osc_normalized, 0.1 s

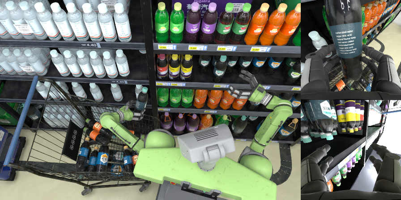R 529 -87 1276, 39 92 3, -92 39 5, 102, tips 18 -59 146, 18 59 147, -18 59 147, -18 -59 147. L 394 421 965, 68 -50 -53, -56 -82 4, 57, tips 18 32 146, 18 -41 146, -18 -36 146, -18 37 146. Base. Camera -250 86 2432, 43 17 -88, 27 -96 -5

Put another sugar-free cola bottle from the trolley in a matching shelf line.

[0.000, 0.000, 0.000, 0.000, 0.000, 0.000, -0.63, 0.000, 0.000, 0.000, 0.000, 0.000, 0.000, 0.000, 0.000, 0.000, 0.000, 0.000, 0.000, 0.069, -0.136, 0.081, -0.040, -0.047, -0.083, 0.33, 0.000, 0.000, 0.000, 0.000, 0.000, 0.000, 0.000, 0.000, 0.000, 0.000, 0.000, 0.000, 0.000, 0.000, 0.000]
